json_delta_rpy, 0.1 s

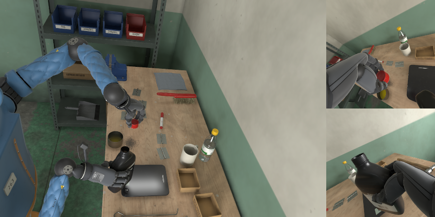R 488 58 181, 57 63 -53, 74 -67 0, 50, tips 17 12 124, 27 80 124, 6 79 124, -15 79 121. L 537 199 308, 0 0 -100, -72 -69 0, 30, tips 16 -24 123, 26 -70 125, 6 -70 125, -14 -64 121. Camera 441 -541 1028, 21 74 -64, 98 -13 17

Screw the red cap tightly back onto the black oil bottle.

{"right": {"position": {"x": -1.1, "y": 2.1, "z": -0.8}, "rotation": {"roll": 0.3, "pitch": 0.0, "yaw": -0.7}, "grip": 0.37}, "left": {"position": {"x": -7.1, "y": -19.0, "z": 8.9}, "rotation": {"roll": 0.0, "pitch": -0.1, "yaw": 1.6}, "grip": 0.16}}
